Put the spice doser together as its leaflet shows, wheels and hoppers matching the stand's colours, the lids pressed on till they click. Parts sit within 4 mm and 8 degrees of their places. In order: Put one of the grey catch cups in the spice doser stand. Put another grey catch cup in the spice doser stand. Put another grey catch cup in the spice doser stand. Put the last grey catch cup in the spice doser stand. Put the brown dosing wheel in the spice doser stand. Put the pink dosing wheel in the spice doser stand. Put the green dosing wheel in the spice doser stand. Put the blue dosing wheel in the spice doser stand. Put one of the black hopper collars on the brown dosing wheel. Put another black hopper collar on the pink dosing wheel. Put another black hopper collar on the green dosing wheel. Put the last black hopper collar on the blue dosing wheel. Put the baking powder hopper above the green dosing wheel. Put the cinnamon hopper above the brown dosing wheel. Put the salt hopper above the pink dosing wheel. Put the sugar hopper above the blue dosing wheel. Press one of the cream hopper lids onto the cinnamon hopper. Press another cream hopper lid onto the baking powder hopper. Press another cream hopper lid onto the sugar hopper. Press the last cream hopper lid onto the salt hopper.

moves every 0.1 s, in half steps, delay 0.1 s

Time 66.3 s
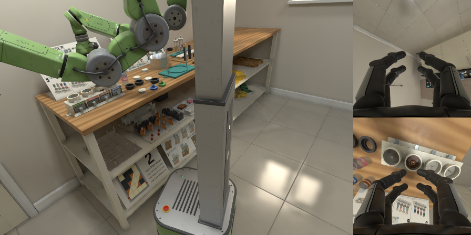C532 R385578509500600499456499410020t518482647i518518647m482518647r482482646e459536505 L385558332508579439599499512027t519521646i518479647m482478647r482521647e444542398

R503476501500492500500 L570458391488442496500
R503478501500492500500 L564462401490452494500
R504480502 L556466415491464496500
R504486502500496500500 L544474437493476497500
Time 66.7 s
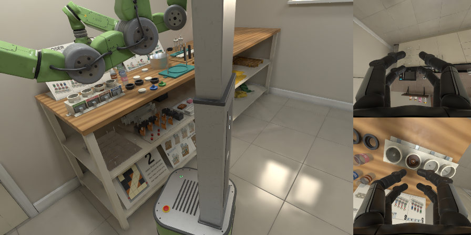C532 R385573509500600500462500408020t518482647i518518647m482518647r482482646e459533505 L400550310535573442586499551027t519521646i518479647m482478647r482521647e436535386

R504490502 L533478457495484499500
R504494502 L518488480497492499500
L508494493
hold
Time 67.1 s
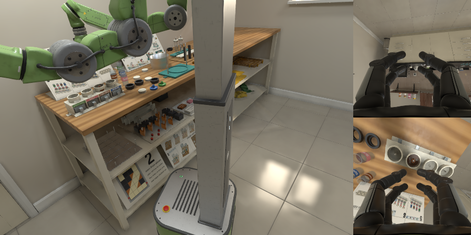C532 R385571509500600500463500407020t518482647i518518647m482518647r482482646e459532505 L407546300544571445579500562027t519521646i518479647m482478647r482521647e434531379

hold
B500500499
B500496492
B499488479
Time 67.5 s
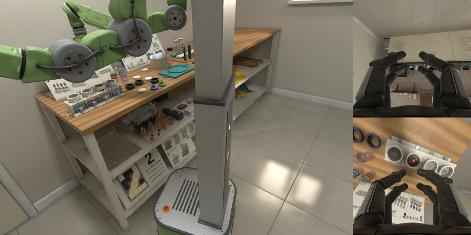C532 R385571510500600500463500407020t518482647i518518647m482518647r482482646e459532505 L406546300544571445579500562027t519521646i518479647m482478647r482521647e434531379

B499478463
B498470448
B497464436
B496460428
